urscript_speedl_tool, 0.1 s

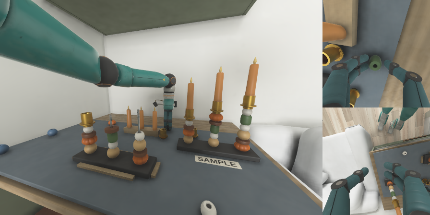R 254 -48 56, 1 100 0, -91 1 42, 34, tips 0 -26 146, 12 25 147, -12 25 147. L 40 207 556, 1 100 0, 15 0 99, 35, tips 0 26 146, 12 -25 147, -12 -25 147. Base. Head 46 11. Camera 246, 0 19 98, 100 0 0

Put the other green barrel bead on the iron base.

speedl(in_tool([0.000, 0.000, 0.000, 0.00, 0.00, 0.00]), a=5) # right
rq_move(186) # right
set_thumb([0.000, 0.000, 0.000]) # right
set_index([0.000, 0.000, 0.000]) # right
set_middle([0.000, 0.000, 0.000]) # right
speedl(in_tool([0.000, 0.000, 0.000, 0.00, 0.00, 0.00]), a=5) # left
rq_move(184) # left
set_thumb([0.000, 0.000, 0.000]) # left
set_index([0.000, 0.000, 0.000]) # left
set_middle([0.000, 0.000, 0.000]) # left
set_base([0.000, 0.000, 0.00])
set_head([0.00, 0.00])
